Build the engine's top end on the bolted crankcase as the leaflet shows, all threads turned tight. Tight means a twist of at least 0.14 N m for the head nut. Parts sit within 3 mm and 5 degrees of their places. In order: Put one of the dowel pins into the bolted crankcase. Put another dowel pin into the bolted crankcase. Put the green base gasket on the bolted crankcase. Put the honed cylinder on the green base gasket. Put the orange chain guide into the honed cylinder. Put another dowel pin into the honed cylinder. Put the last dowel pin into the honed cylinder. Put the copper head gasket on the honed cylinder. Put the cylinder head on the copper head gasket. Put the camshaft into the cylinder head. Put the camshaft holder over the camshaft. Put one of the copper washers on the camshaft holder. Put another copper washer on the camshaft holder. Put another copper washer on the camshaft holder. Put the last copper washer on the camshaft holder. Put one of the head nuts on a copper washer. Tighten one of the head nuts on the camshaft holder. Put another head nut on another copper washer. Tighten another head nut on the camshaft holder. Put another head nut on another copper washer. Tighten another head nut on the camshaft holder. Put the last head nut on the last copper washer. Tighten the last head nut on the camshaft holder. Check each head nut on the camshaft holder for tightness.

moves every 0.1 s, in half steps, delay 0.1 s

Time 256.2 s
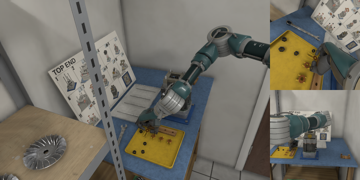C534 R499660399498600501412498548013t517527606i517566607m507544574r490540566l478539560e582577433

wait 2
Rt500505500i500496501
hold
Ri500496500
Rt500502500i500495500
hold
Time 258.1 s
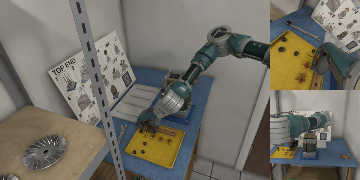C534 R499660399499600501412499548005t517532607i518560608m507544570r490540563l479540557e582577433

R501492498
R501486498
R501482498
R501482498
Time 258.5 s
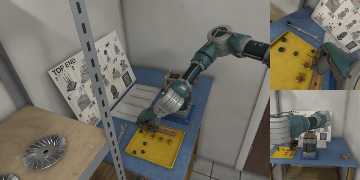C534 R499659399499600501412499548005t517532607i518560608m507544570r490540563l479540557e582576433

R501488498
Re498490499
R499498497
hold
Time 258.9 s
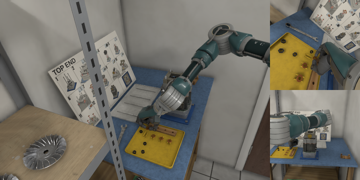C534 R499656400499600501412499548005t517532607i518560608m507544570r490540563l479540557e583574434

R502496497500498500500
R503474499500486500500
R506448502500474500500
R516418508499458502500
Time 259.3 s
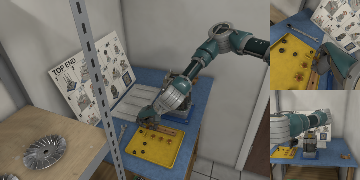C534 R499654400499600501410499545005t517532607i518560608m507544570r490540563l479540557e584572434

R526400515499444502500e579440526
R535394523501440503500e591434522
R538398525499442502500e590450517
R543406526500444500500
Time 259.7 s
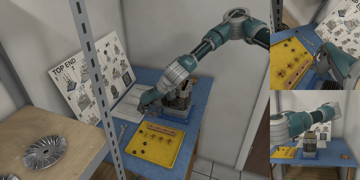C534 R504635403497600501400497510005t517532607i518560608m507544570r490540563l479540557e599560439

R543414529500446500500
R547416531497444501500e572522514
R555414537497440501500
R567414544497438501500
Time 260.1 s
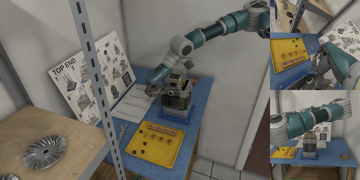C534 R513616410496600500405496470005t517532607i518560608m507544570r490540563l479540557e616558442

R572418548497436501500
R569440544496440499500
R558480536497452498500
R539508524498466499500
